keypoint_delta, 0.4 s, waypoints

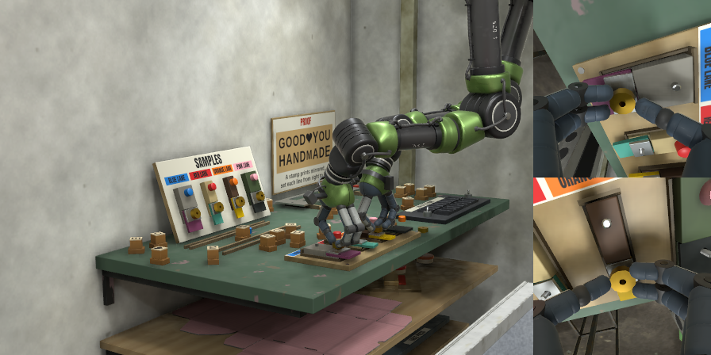R 249 399 1720, 3 100 4, 70 -5 71, 19, tips 0 -19 128, 12 16 130, -12 17 130. L 147 398 1571, 4 100 -5, -54 7 84, 22, tips 0 21 128, 12 -17 129, -12 -19 130. Base. Camera 435, 0 16 99, 100 1 0

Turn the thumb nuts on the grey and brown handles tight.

R504499497519500489465499520t500500500i500501500m500502500 L498500494478500480525500543t500499502i500499501m500500500 B500501500
